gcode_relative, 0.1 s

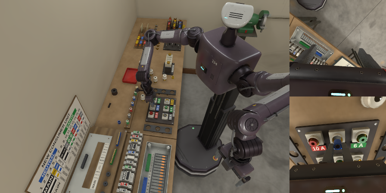R 385 -215 75, -16 12 -98, -59 -81 0, 21. L 403 481 471, 0 0 -100, 0 100 0, 110. Base. Camera 771 594 1249, -24 -59 -77, -90 43 -5

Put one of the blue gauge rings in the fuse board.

T1 G91 G1 X0.4 Y-0.6 Z-2.5 A0.0 B0.0 C0.0 S11.1
